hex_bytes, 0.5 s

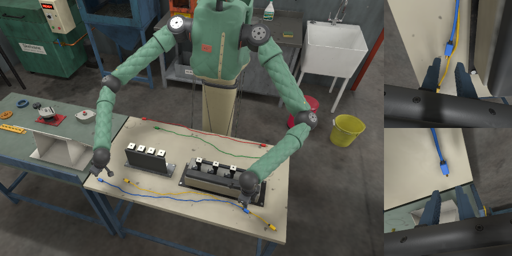R -556 1193 810, -38 91 16, -43 -2 -90, 26. L 256 1202 615, 10 99 -2, 57 -4 82, 26. Base. Camera 2147, -2 72 69, 100 2 0

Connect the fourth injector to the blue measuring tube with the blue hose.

86C8038F981877C797C3C80E8178AF7C1790848C3D800800800
